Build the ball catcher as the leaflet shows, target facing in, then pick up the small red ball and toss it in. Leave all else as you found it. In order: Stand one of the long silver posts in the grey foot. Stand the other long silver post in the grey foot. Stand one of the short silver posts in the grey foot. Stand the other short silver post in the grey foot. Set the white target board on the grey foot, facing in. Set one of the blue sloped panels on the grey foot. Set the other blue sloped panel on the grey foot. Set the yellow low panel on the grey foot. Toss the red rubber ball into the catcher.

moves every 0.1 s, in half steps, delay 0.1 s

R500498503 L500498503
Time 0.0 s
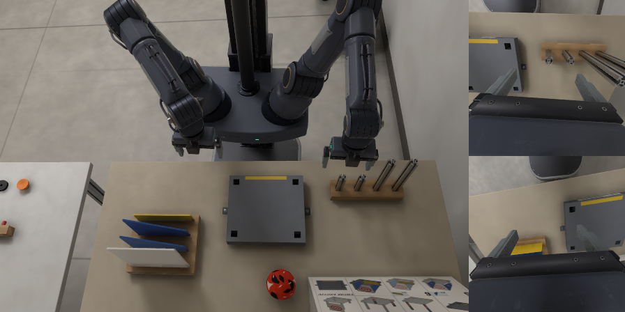C562 R449751387500600500599500489110e409673451 L555753372500600500599500489110e560674448

R500494503 L500494503
R498482501e500482500 L500480503e500482500
R498464501e500464500 L498464501e500464500
R500452503e500456500 L498452501e500456500
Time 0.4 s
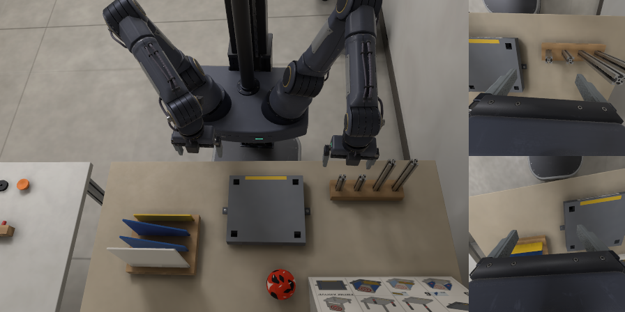C562 R449747386500600500599500489110e409669451 L555748372500600500599500489110e560670448

R500448503e498458501 L500448503e500458500
R500452503e500458500 L500450503e500458500
R498454501e500458500 L498454501e500458500
R498460501e500460500 L498460501e499460498
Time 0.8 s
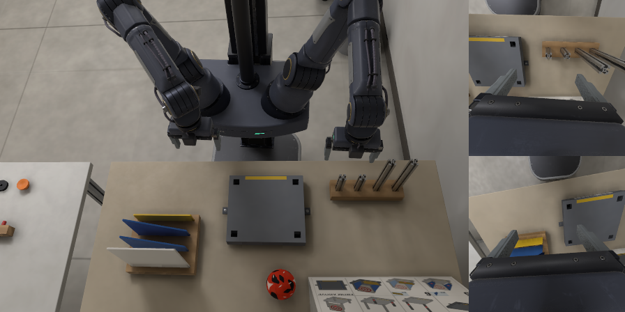C562 R449736387500600500599500489110e409660452 L555738372500600500599500489110e560661448

R500462503e502460499 L500462503e499460498
R500472503e500460497 L500472503e500460497
Re500476497 Le500476497
hold
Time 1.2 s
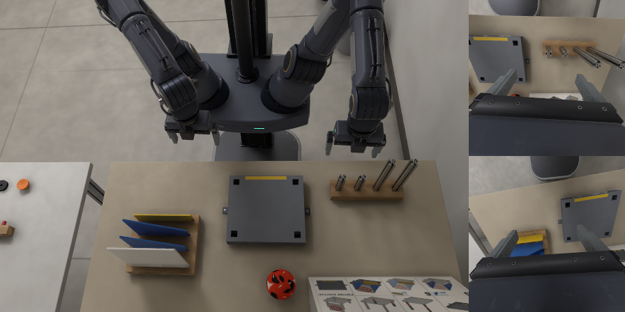C562 R449731386500600500599500489110e409653451 L555733372500600500599500489110e560654447

hold
hold
hold
R500498503 B501501501
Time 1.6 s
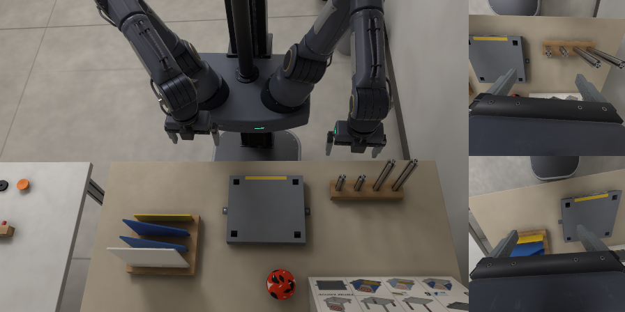C562 R449731386500600500599500489110e409653451 L555733372500600500599500489110e560654448

B507509504
B517521510
B525531516
B528535519
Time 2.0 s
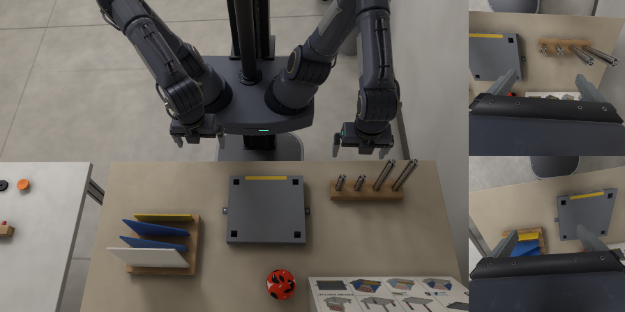C562 R461731376500600500600500492110e417653442 L567733366500600500600500492110e568654443

B526533517
B519523512
hold
hold
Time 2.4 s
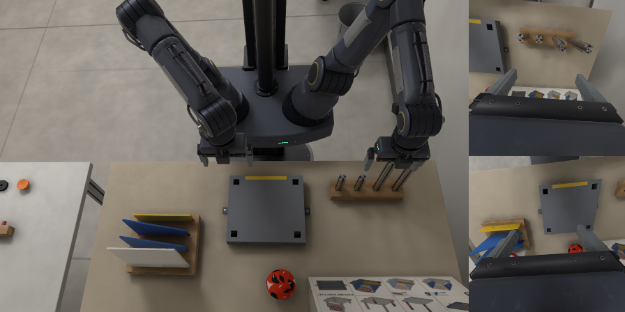C562 R472731368500600500600500495110e427653431 L578733360500600501600501495110e578654437

hold
hold
hold
hold
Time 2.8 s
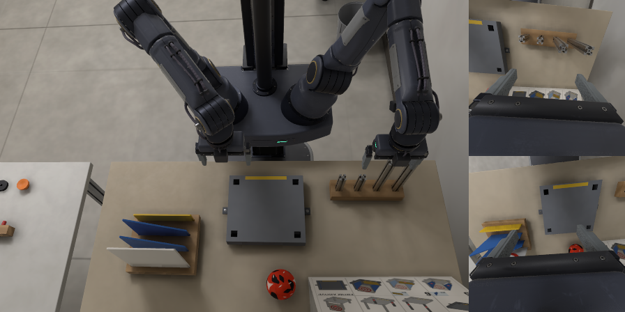C562 R471731368500600500600500495110e427653430 L578733361500600500600500495110e578654437

hold
hold
R480500483500514500493 L514510522500500500467
R462502464500530500485 L529522543500500500460
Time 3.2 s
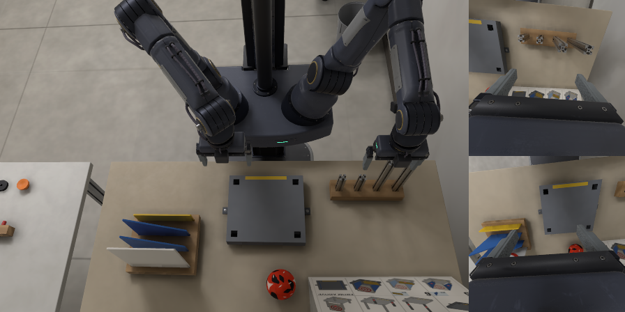C562 R469731367500600500600500491110e427653430 L579734363500600501600500495110e578654438

R452504457500538500500 L536528551499500498460
R451504458500538500478 L533530548499500498460
R449504456500538500500 L522534531500500500460
R452502457498536501487 L506532513500500500460
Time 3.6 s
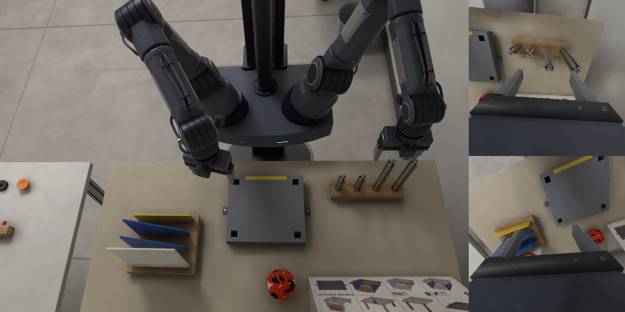C562 R459732357500600501593500464088e427654426 L585741372500600500600500495073e577654444

R452504457498536501500 L501520504500500500469
R451502458497538500492
R451502458499538498500
R452502457500536500493
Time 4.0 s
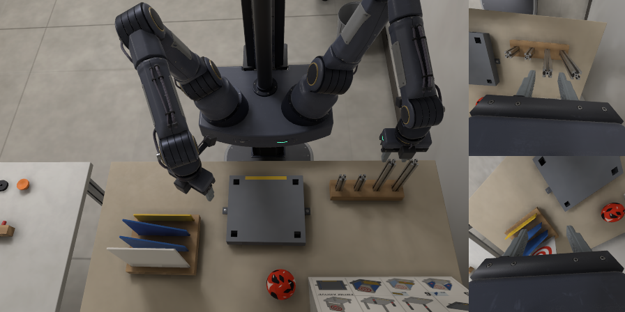C562 R449732347500600500579500439072e428655421 L586743372500600500600500495042e577654444

R452504457500536500500
R454504458498536501492
R451502458498538501500
R452502457500538500493
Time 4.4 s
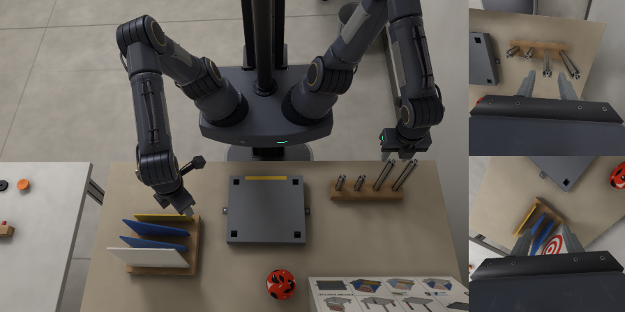C562 R437733336500600500556500417051e429658413 L586743372500600500600500495042e577654444

R451502455500538500500
R452504457498538501492
R451504458498538501500
R454502458498536501493
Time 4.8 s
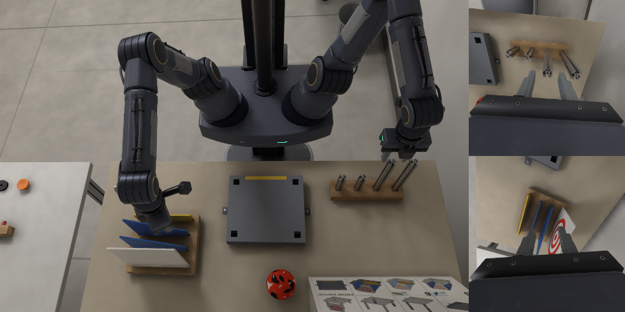C562 R428734327500600500534500406042e429662405 L586743372500600500600500495042e577654444

R452502457500536500500
R452504457499536498492
R452506460498538501500
R457508463498536501500
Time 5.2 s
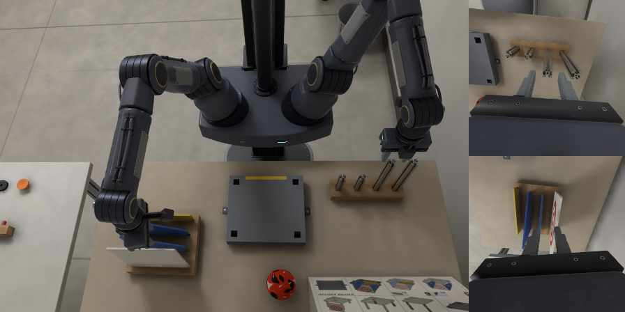C562 R418735318500600500506500400027e429669395 L586743372500600500600500495042e577654444

R471520475500524500500
R487532488
R495522497498502501500
hold
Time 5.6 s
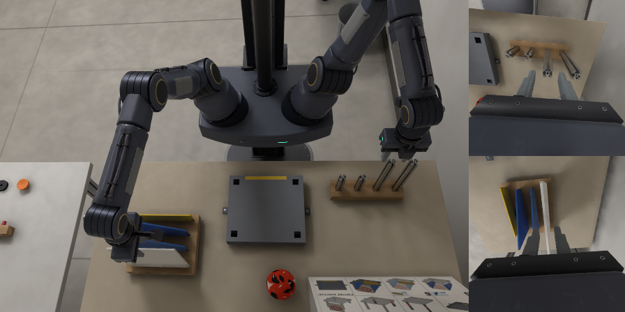C562 R413740313500600500495500400027e428673390 L586743372500600500600500495042e577654444

hold
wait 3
L500498503
R501498504
hold
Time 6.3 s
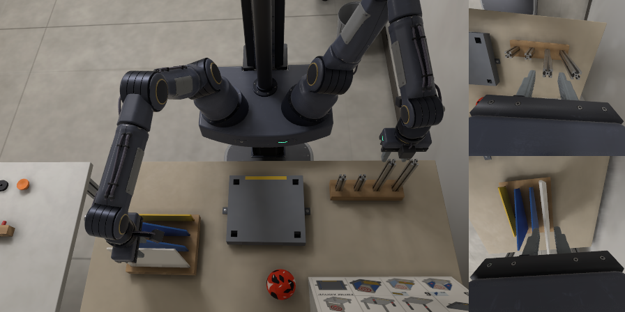C562 R413740314500600500495500400027e428673390 L586743372500600500600500495042e577654444

L500498503
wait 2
L501522502
L502544499
L502556499
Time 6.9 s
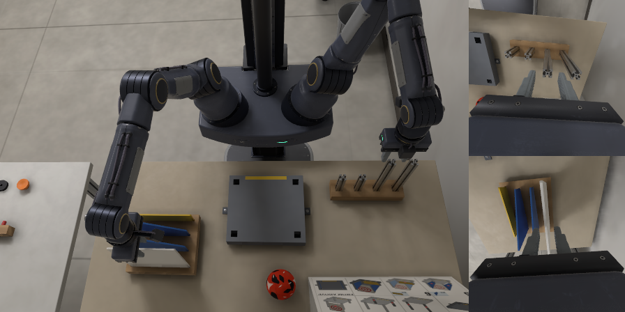C562 R413740314500600500495500400027e428673390 L586748372500600500600500495042e578654441

L501554502
L498548504
L500538503
L501522502
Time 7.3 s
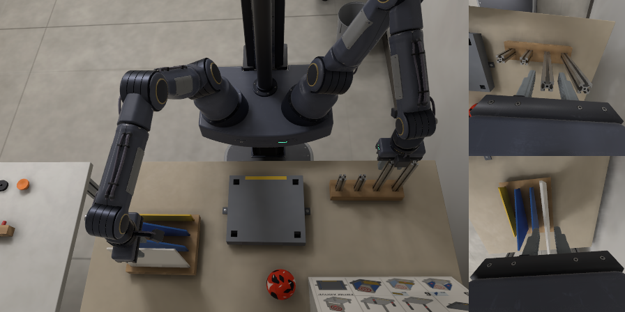C562 R414740314500600500495500400027e428673390 L586758372500600500600500495042e578654435

hold
hold
L498498504498500501467
hold
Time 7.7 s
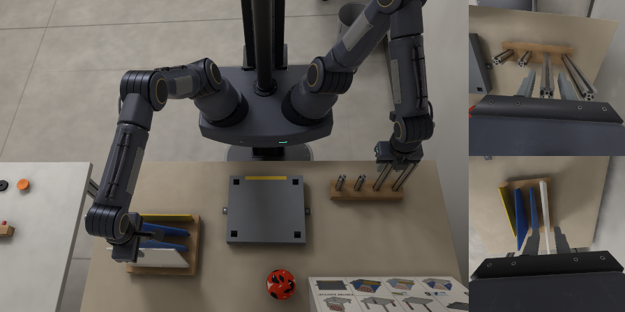C562 R414740314500600500495500400027e428673390 L586759372500600500600500495042e578654435

hold
L500498500
hold
hold
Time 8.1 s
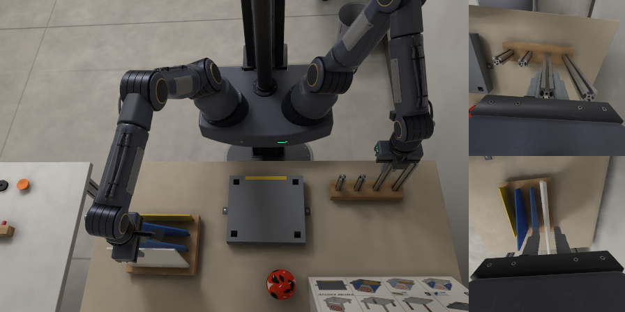C562 R414740314500600500495500400027e428673390 L586759372499600500600501495020e578654435

hold
hold
L500470503
L500440503
L498424501
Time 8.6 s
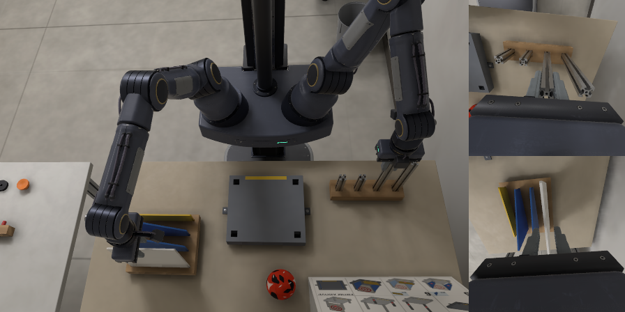C562 R414740314500600500495500400027e428673390 L586753372500600500600500495020e578654439

L493424498
L481428484
L470432471
L451444452
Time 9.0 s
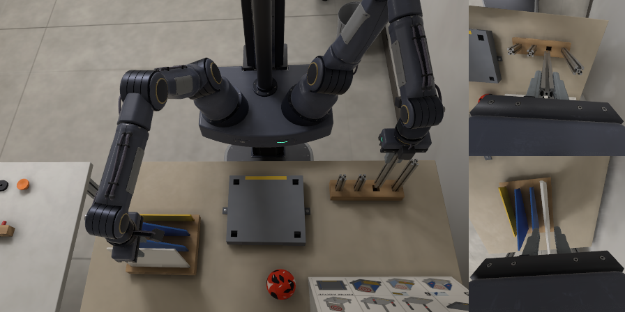C562 R414740314500600500495500400027e428673390 L582738368500600500600500495020e578654443

L437458438
L427464431
L423468432
L419474440
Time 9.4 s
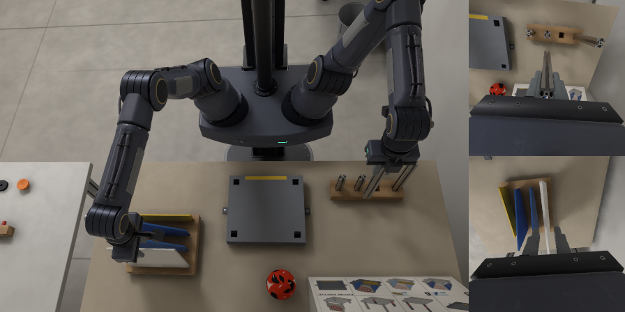C562 R414740314500600500495500400027e428673390 L567730354500600500600500495020e577654430

L412480447
L406490455
L399498463
L397506475
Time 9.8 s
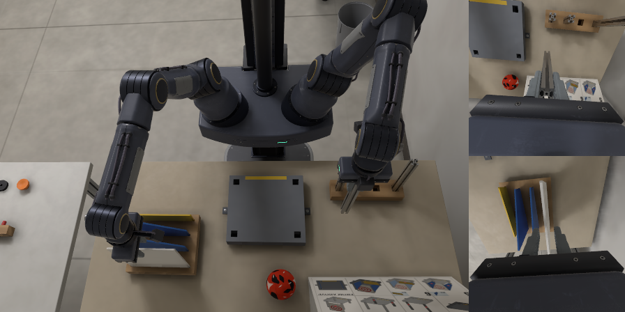C562 R414740314500600500495500400027e428673391 L547727343500600500600500495020e573656416

L396512487
L397516494
R500498503 L397520496
L397522496
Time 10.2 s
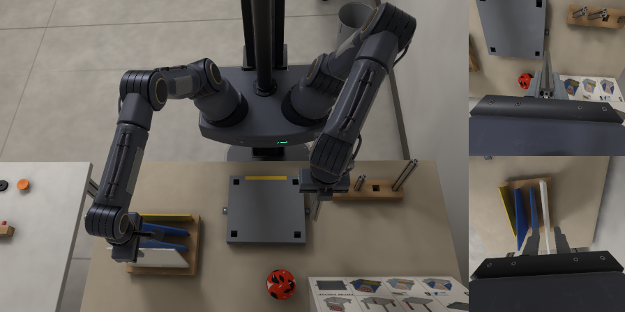C562 R413740314500600500495500400027e428672391 L524731340500600500600500495020e564658407

L397520496
L397520496500500500500
L397520496
L397520496
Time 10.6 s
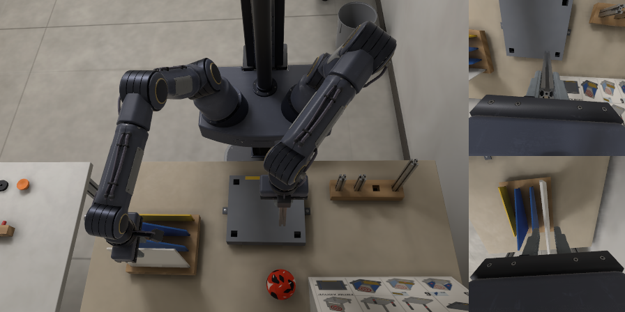C562 R413740314500600500495500400027e428672391 L498737339500600500600500495020e552661397

L398520495
L398522495
L400522497
L414524498
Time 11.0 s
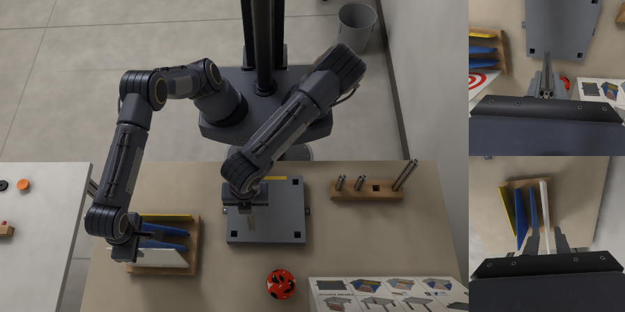C562 R413740314500600500495500400027e428672391 L479741338501600500600499495020e536667389

L432528498
L463534500
L489534502
L501520502
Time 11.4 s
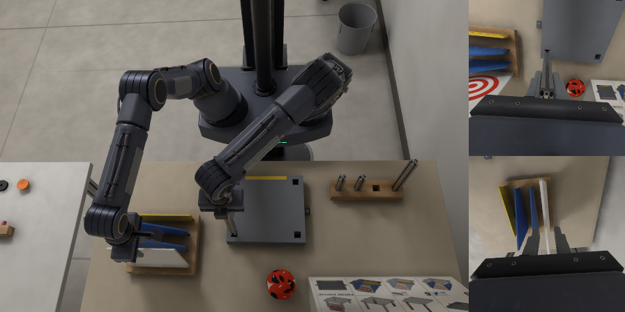C562 R413740314500600500495500400027e428672391 L469748337500600500600500495020e528672386

hold
hold
L503498503
L503500503
L504506502
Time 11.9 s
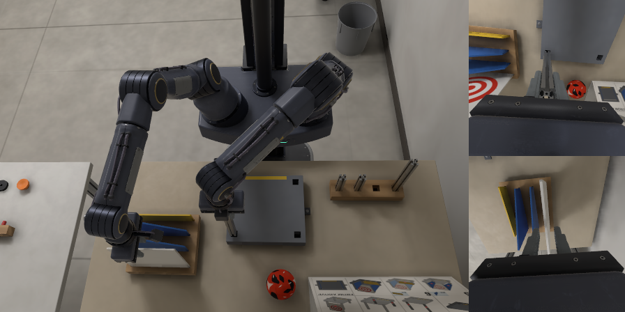C562 R413740314500600500495500400027e428672391 L469750337500600500600500495020e528672386

L505512503
L505516503
L503518503
L501524502
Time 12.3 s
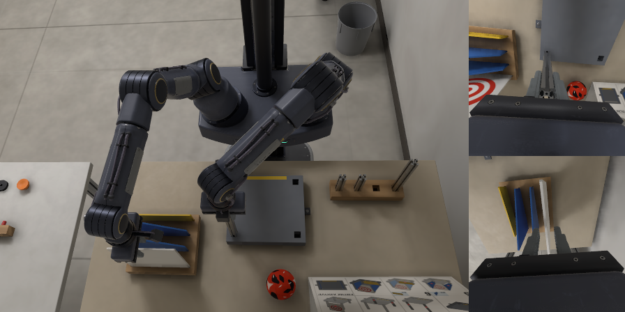C562 R413740314500600500495500400027e428672391 L469754337500600500600500495020e528673385

L503528503
L503528503
L503524503
L503514503
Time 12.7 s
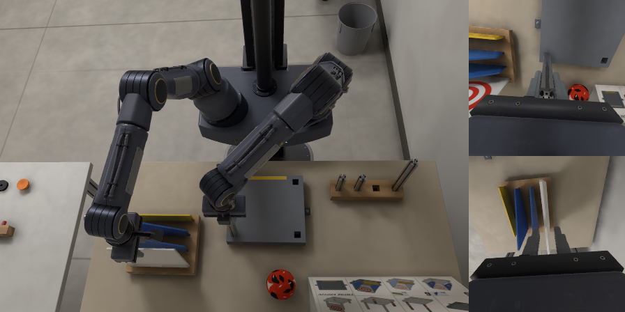C562 R413740314500600500495500400027e428672391 L469759337500600500600500495020e527674384

hold
hold
L501504502500500500520
hold
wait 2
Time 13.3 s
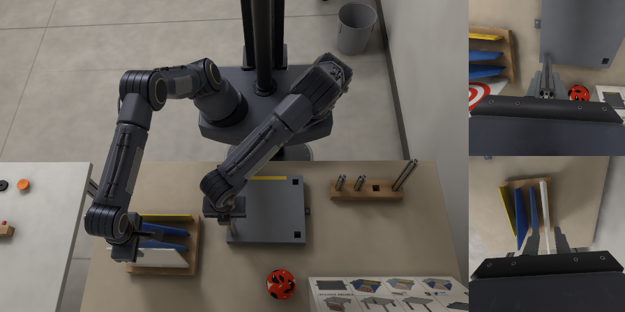C562 R413740314500600500495500400027e428672391 L469760337500600500600500495025e527675384

hold
hold
hold
hold
hold
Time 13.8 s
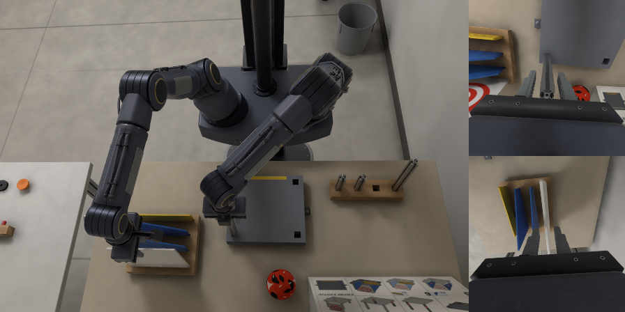C562 R413740314500600500495500400027e428672391 L469760337500600500600500495040e527675384

hold
L504498502
hold
hold
L503498503
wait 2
L501464502
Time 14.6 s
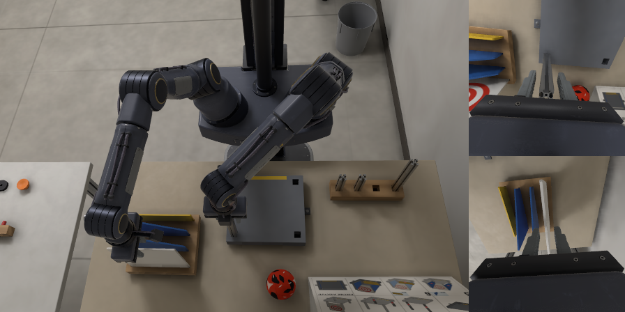C562 R413740314500600500495500400027e428672391 L470760337500600500600500495040e527675384

L501430502
L503410503
L507408505
L528412508e527478516
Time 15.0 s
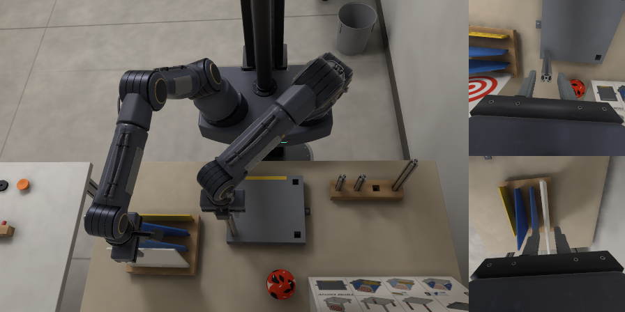C562 R413740314500600500495500400027e428672391 L470743337500600499600500495040e529670388

L554428517e547470521
L582460522e564464529
L599486526e575464535
L604500529e578470538
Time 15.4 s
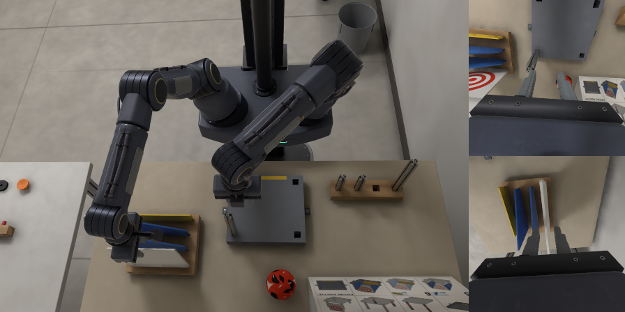C562 R413740314500600500495500400027e428672391 L485733341500600499600500495040e543663395

L605502531
L607504529
L607504529
L604504529
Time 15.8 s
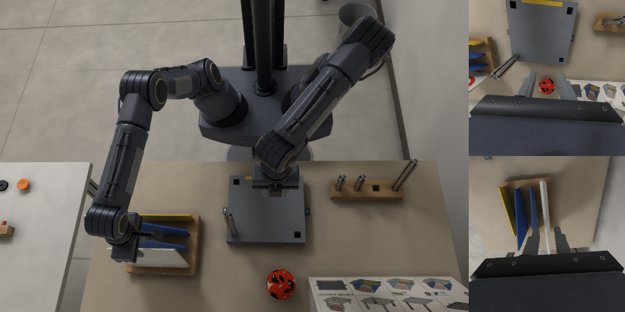C562 R413740314500600500495500400027e428673391 L508734347500600499600500495040e559657405

L604502529
L604502529
L604504529
L604504529
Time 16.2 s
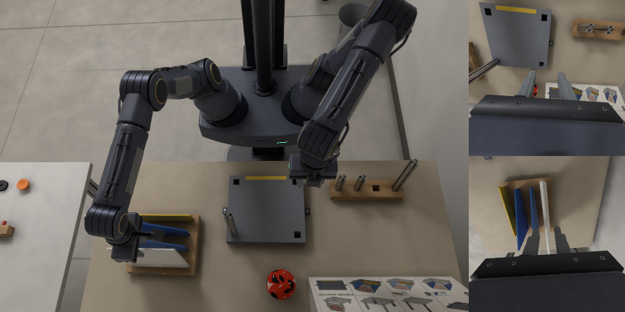C562 R413740314500600500495500400027e428673391 L531735353500600499600500495040e570655418

L604504529
L603504528
L606502528
L603502528
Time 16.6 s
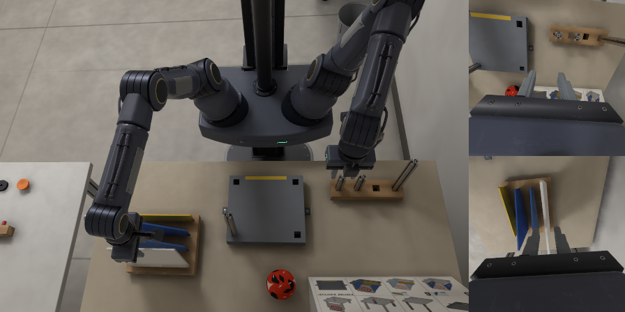C562 R413740314500600500495500400027e428673391 L553736359499600499600501495040e576654431

L605504531502500499503
L604504529
L604504529
L603504528
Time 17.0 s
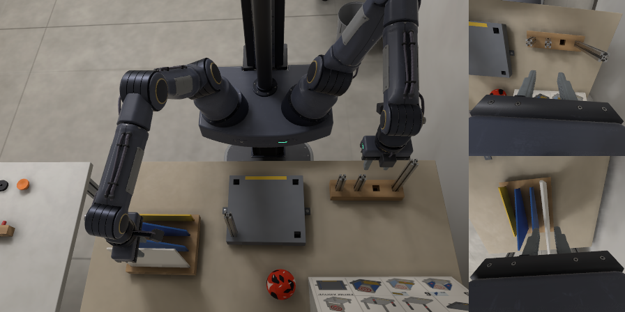C562 R413740314500600500495500400027e428673390 L576737365499600500600501495040e578654440

L601502529499500498503
L599504529
L590508525
L560522517
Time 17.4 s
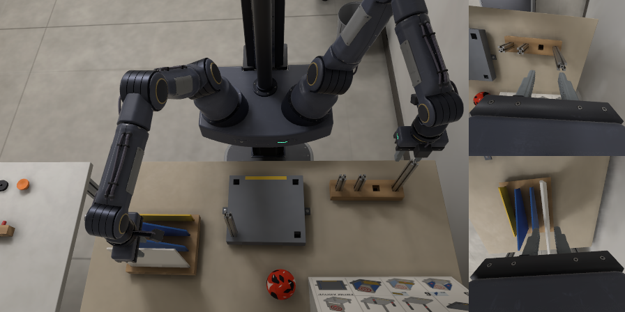C562 R413740314500600500495500400027e428673390 L598739371499600499600501495043e578654442

L525532508
L508524503
hold
hold
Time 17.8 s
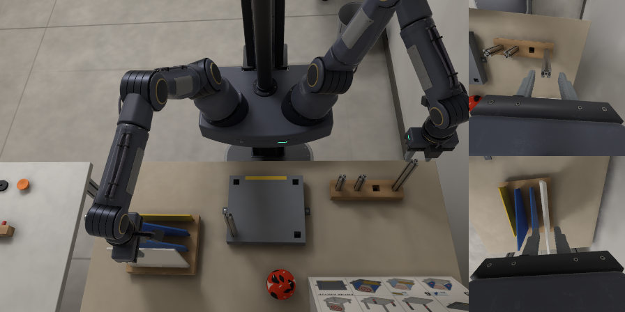C562 R413740314500600500495500400027e428673390 L601744371500600500600500495043e578654440

hold
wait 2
L497498503
L496498501
hold
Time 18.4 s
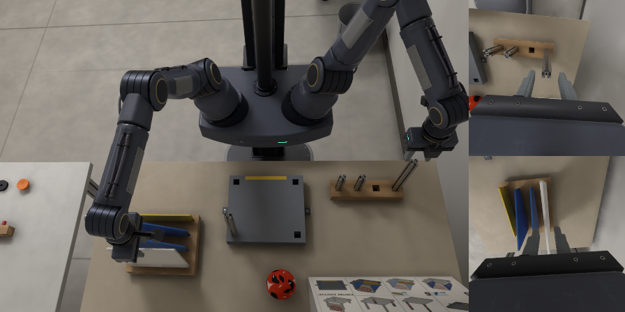C562 R413740314500600500495500400027e428673390 L601743371500600500600500495043e578654440

L498500501
hold
hold
L501520502
L500542500
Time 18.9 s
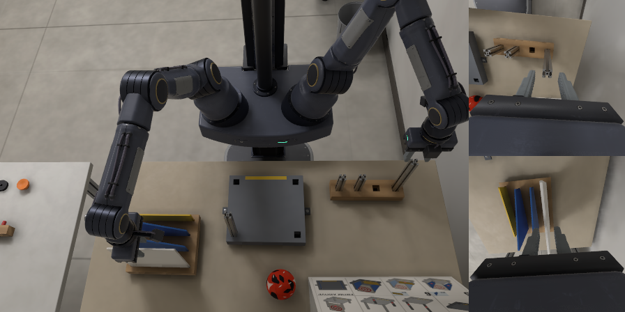C562 R413740314500600500495500400027e428673390 L601745371500600500600500495043e578654439

L500554500
L500554503
L500548503
L500536503500500500500
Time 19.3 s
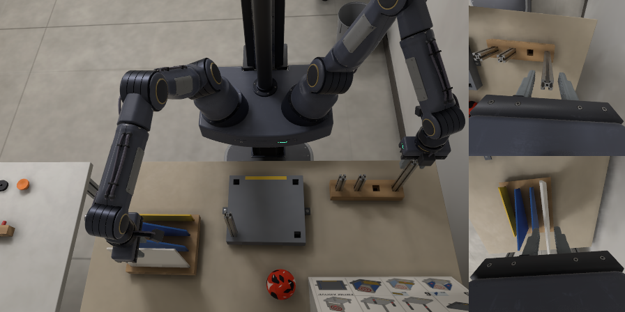C562 R413740314500600500495500400027e428673390 L601757371500600500600500495043e579655433

L501518502
hold
hold
L498498501500500500466
hold
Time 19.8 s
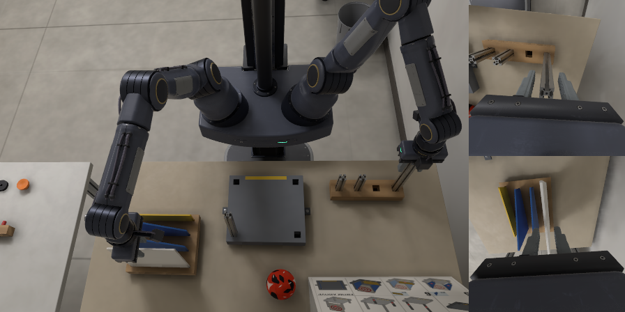C562 R413740314500600500495500400027e428673391 L601759371500600500600500495043e579655431

hold
hold
hold
hold
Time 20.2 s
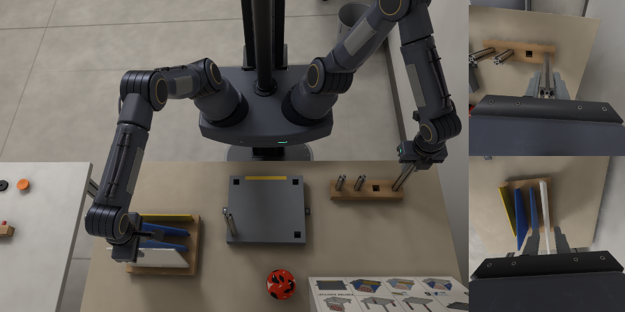C562 R413740314500600500495500400027e428673390 L601759371500600500600500495020e579655431

hold
hold
L500472503
L500444503
L496430501
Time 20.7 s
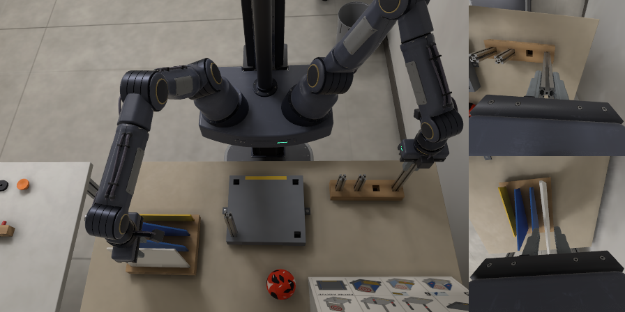C562 R414740314500600500495500400027e428673390 L601754371500600500600500495020e579655434

L486430496
L460444484
L431462472
L416468464
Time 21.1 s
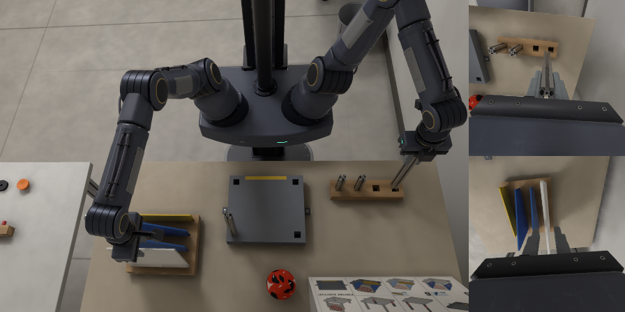C562 R413740314500600500495500400027e428673390 L591741366500600500600500495020e578654439

L409472462
L406474462
L409476462
L409474462
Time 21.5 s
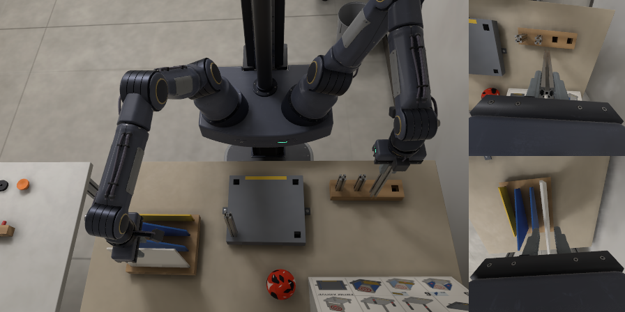C562 R413740314500600500495500400027e428673390 L573736359500600500600500495020e578654433

L411474463
L411476463
L412478462
L408484460
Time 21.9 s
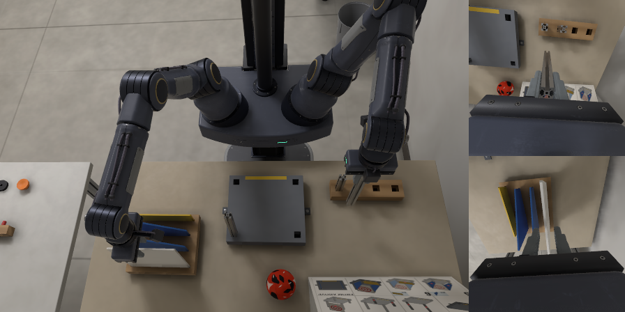C562 R413740314500600500495500400027e428673391 L554731350500600500600500495020e575655424

L406496462
L409512462
L412526462
L416538464
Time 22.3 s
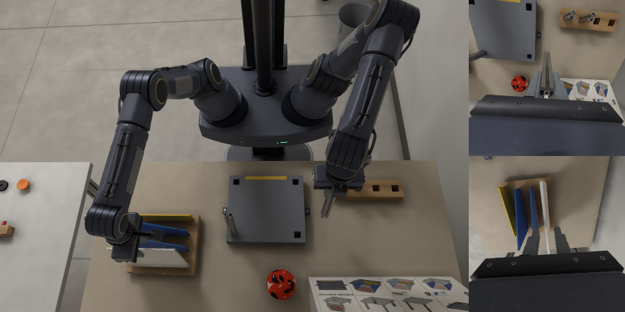C562 R413740314500600500495500400027e428673391 L534734341500600500600500495020e567657410

L422544467
L438546474
L457544484
L478540493
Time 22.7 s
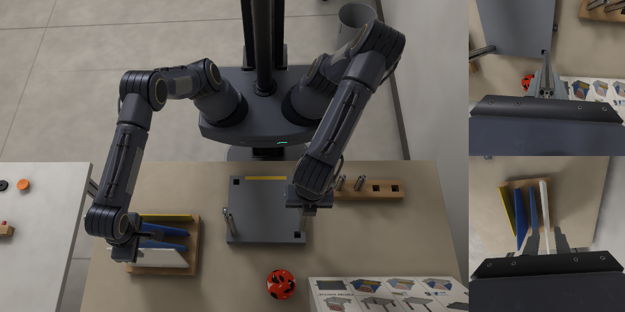C562 R413740314500600500495500400027e428672391 L520744335500600500600500495020e559661399

L493534498
L501520502
hold
hold
